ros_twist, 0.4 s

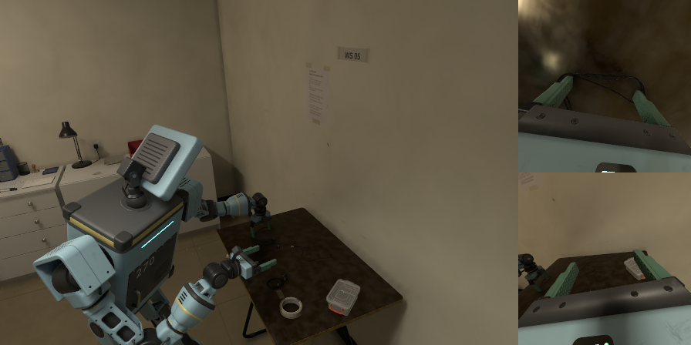R 455 194 306, 53 85 -8, 85 -53 0, 100. L 191 746 12, -2 0 -100, 46 89 0, 109. Camera 886 -737 1084, -38 84 -39, 92 39 -7

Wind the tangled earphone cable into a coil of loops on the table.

right_twist: {linear: {x: 0.000, y: 0.000, z: 0.000}, angular: {x: 0.00, y: 0.00, z: 0.00}}
right_gripper: {position: 0.100}
left_twist: {linear: {x: -0.002, y: 0.002, z: 0.000}, angular: {x: -0.01, y: -0.02, z: -1.51}}
left_gripper: {position: 0.110}
